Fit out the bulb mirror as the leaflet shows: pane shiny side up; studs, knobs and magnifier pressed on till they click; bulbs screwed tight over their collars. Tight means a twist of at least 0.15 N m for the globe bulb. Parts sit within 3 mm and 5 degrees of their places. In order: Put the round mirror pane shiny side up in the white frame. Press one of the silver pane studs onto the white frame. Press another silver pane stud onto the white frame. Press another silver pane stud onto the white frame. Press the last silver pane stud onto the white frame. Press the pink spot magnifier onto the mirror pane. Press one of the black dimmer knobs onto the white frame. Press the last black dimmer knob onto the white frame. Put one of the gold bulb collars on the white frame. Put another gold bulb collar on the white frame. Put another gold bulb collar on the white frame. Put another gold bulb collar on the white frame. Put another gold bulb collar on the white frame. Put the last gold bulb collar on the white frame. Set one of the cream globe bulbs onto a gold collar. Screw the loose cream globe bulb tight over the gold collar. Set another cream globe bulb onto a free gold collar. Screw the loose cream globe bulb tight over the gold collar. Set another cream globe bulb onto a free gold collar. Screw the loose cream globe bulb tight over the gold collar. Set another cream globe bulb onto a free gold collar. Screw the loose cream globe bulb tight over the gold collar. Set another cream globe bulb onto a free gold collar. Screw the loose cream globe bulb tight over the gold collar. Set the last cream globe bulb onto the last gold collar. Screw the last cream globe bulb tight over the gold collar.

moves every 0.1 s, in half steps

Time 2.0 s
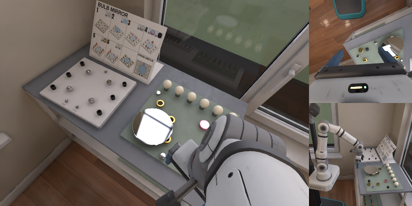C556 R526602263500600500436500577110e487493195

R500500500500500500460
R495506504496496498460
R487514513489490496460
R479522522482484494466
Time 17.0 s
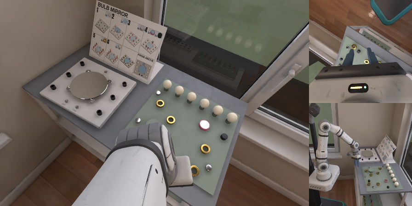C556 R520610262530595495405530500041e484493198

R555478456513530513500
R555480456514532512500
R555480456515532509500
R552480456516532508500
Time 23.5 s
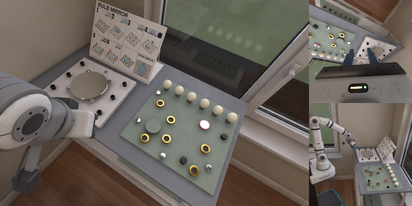C556 R462594291501594534400500504041e438492195

B523498491
B512498491
B506498488
B507498480
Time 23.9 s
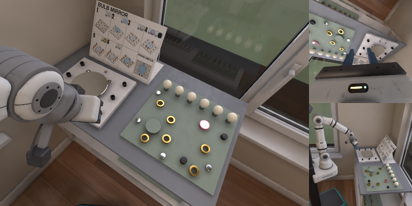C556 R464594299501594534400500505041e439492202

R501500502 B511497466
R502502503 B517497450
R502500499500502500500 B522497434
R503500500 B526496421
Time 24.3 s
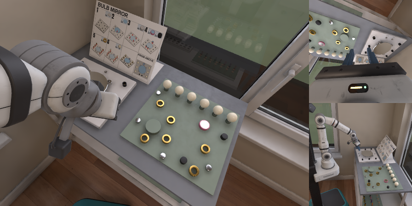C556 R475593303505594534401500515041e441492209

B528497410
B530496404
B531495399
R503502500 B530495398
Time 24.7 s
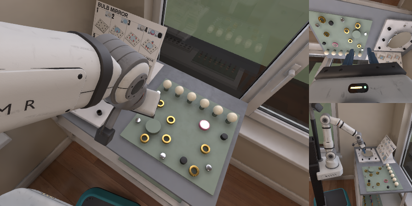C556 R499593307511594532406500534041e446492221

B526496404
B522494419
R499498498 B520490442
R504502502 B512492459
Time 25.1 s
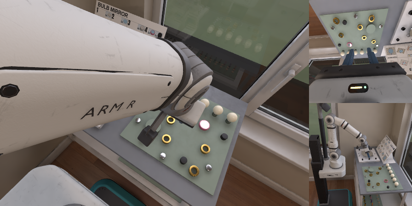C556 R520594303517594529414499552041e452492230

B506491478
hold
R501500502
hold
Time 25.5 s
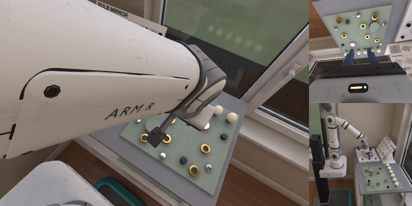C556 R524594302518594528417499556041e453492231

hold
hold
R487524516497500502500 B500500500
R471552531494500505500
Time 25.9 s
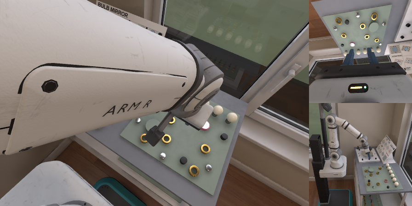C556 R524594302519594528417499556041e454492232

R461574544489500506500
R455582549488498507500
R452586551489498509500
R453588553491500507500
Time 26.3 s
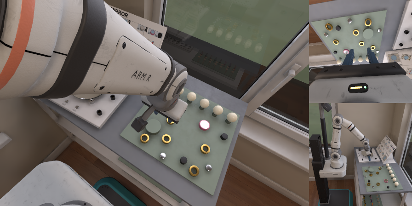C556 R515610312514597520417500556041e464493246

R453588553491500507500
R453586553489498509500
R453586553489498509500
R452586551489500509500
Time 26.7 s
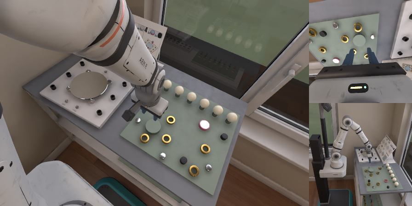C556 R505629323508599512417500555041e473499267

R452588551489500509500
R455588549491498507500
R463588540491498507500
R471584528491500507500
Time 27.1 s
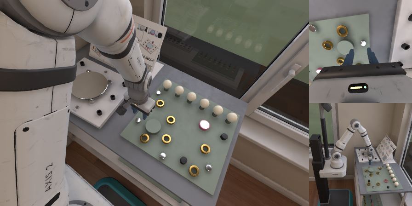C556 R494650334502600503416500555041e476510289

R482570517
R493552508
R498528501
R500512500
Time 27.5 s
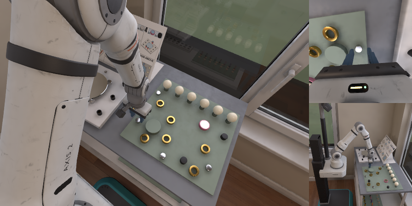C556 R492662336500600500417500555041e478518298

hold
hold
hold
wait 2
R506502495
